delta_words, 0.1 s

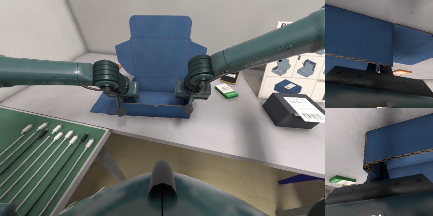R 104 339 383, 3 89 46, -100 0 8, 9. L -135 336 402, 4 82 57, -100 0 6, 14. Base. Head 0 45. Camera 365, 0 71 71, 100 0 0

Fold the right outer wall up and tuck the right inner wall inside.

R down 16 away 2 tipaway 2 cw 1 close 9 L right 0 B500500500
